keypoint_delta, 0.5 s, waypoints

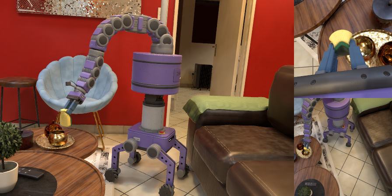R -426 397 1412, -37 74 -57, -81 5 58, 29. Camera 1009, 1 20 98, 100 -6 0

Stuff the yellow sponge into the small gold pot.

R456538519495502505501498496
